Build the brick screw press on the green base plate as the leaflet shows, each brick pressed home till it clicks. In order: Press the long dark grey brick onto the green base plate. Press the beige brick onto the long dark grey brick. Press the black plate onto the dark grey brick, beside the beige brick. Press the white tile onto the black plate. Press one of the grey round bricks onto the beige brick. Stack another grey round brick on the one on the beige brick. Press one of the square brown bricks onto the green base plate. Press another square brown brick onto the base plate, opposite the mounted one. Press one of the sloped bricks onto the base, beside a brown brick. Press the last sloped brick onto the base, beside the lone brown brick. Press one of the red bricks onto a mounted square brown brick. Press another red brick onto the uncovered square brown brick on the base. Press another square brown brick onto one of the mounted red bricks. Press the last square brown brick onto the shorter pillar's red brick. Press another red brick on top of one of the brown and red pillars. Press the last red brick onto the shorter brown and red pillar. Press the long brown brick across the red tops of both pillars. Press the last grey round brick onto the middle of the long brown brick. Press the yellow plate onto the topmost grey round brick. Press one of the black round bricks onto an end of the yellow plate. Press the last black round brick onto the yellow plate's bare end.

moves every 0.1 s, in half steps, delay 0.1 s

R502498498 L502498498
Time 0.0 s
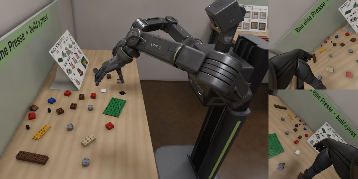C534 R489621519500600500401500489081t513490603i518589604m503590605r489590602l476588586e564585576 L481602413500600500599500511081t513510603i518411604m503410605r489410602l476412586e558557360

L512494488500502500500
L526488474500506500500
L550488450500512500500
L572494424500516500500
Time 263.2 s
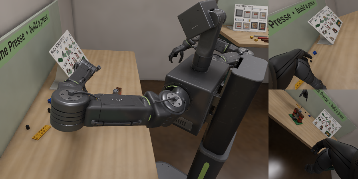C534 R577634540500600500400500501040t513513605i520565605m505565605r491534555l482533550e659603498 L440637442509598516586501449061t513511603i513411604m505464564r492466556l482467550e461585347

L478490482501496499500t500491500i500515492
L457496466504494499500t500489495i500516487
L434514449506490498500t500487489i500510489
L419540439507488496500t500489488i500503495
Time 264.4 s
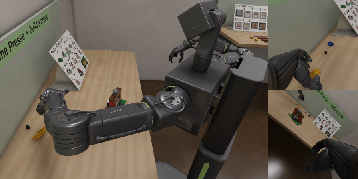C534 R577634540500600500400500501040t513513605i520565605m505565605r491534555l482533550e659603498 L410658421510596528593501463029t513490592i513434591m505463562r492466555l482467550e464596337

L447572459506488500500
L463554471506492500500
L476538482504494502500
L487524488
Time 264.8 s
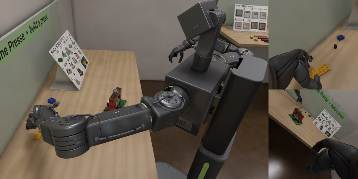C534 R577634540500600500400500501040t513513605i520565605m505565605r491534555l482533550e659603498 L400671413509594532595502469028t513489590i513433591m505463562r492466556l482467550e463601339

Le497498505
hold
hold
hold
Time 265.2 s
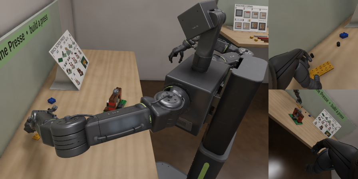C534 R577634540500600500400500501040t513513605i520565605m505565605r491534555l482533550e659603498 L398674412508594533596503471028t513489590i513433591m505463562r492466556l482467550e463602340

hold
L500516508
L498534515501500499500
L499546520
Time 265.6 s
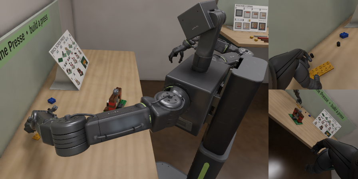C534 R577634540500600500400500501040t513513605i520565605m505565605r491534555l482533550e659603498 L398675413507594533596503471028t513489590i513433591m505463562r492466556l482467550e462602340

L499546517
L499538511
L501528504
hold
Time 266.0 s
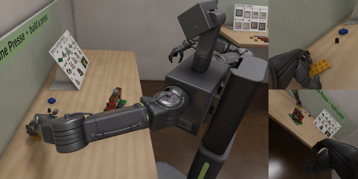C534 R577634540500600500400500501040t513513605i520565605m505565605r491534555l482533550e659603498 L398682416508594534596502471028t513489590i513433591m505463562r492466556l482467550e460605345

L501506499
hold
hold
L500504497501502501500t500498500i500503500
L500508497500502503500t500495500i500505500
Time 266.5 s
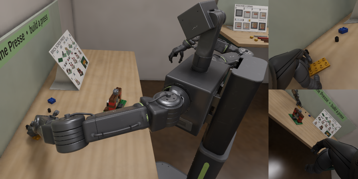C534 R577634540500600500400500501040t513513605i520565605m505565605r491534555l482533550e659603498 L398684416508594534596502471028t513489590i513433591m505463562r492466556l482467550e460606346

hold
Lt501496500i501505500
Li500505500
Lt500498500i501505500
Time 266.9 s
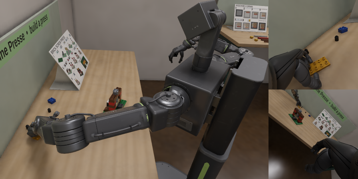C534 R577634540500600500400500501040t513513605i520565605m505565605r491534555l482533550e659603498 L398685415507594533595503470020t514484590i514439591m505463562r492466556l482467550e460607346

Lt500498500i501505500
Lt499499500i500501500
Lt499496499i500504498m500500499r500500499l500500499
Lt500490498i502509496m500500497r500500497l500500498
L500496500t501487496i503513493l501500498
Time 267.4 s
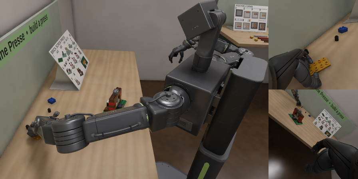C534 R577634540500600500400500501040t513513605i520565605m505565605r491534555l482533550e659603499 L398685415507594533595503470017t514482590i514443591m505463562r492466555l482467550e460607346

L500490500i502513494m500500497r500500497l501500498
L500482500i501514495m500500497l501500498
L504474502t500492497i501510497r500500498
L519462510t499494498i501508498m500500497r500500498l500500498
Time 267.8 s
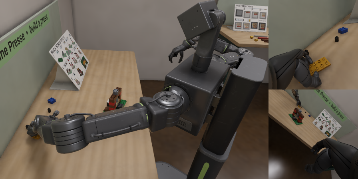C534 R577634540500600500400500501040t513513605i520565605m505565605r491534555l482533550e659603499 L397683416507594533595503470016t515482591i514442592m505463557r492466552l483467547e460606346

L538450522i501508497r500500498l500500498
L564436539m500500498r500500498
L586428555500498500500t500493497i502510495m500500498r500500498l500500498e510476475
L601424565t500491497i502511495r500499498l500499498e505476488
